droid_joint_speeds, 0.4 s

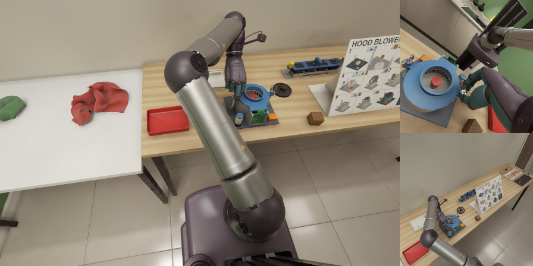R joints -26 60 -64 68 30 115 145, 501 -63 109, -7 0 -100, -100 1 7, 11, tips 16 35 124, 24 58 125, 6 64 125, -10 43 56, -22 42 51. Torso joints 655. Base. Camera 11 146 645, 51 -7 -86, -13 -99 0

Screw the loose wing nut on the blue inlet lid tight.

[-0.39, -0.26, 0.12, 0.29, -0.75, -0.65, -0.96, 0.76, 0.000, -0.010, 0.002, 0.000, 0.014, 0.000, 0.000, 0.000, 0.000, 0.001, -0.007, 0.015, -0.001, -0.003, 0.014, 0.002, 0.000, 0.000, 0.000]
